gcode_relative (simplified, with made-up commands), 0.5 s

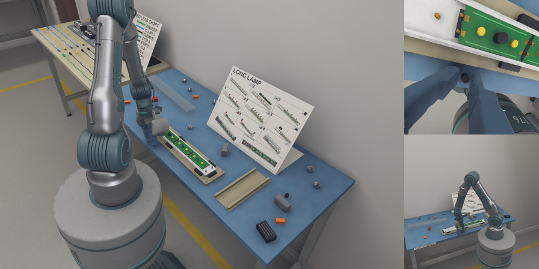R 309 190 18, -1 -21 -98, -6 -97 22, 23. Base. Camera -191 -643 853, 53 56 -64, 73 -68 1

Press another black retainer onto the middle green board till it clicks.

G91 G1 X0.6 Y1.6 Z-7.1 A-0.1 B0.2 C0.0 S22.5
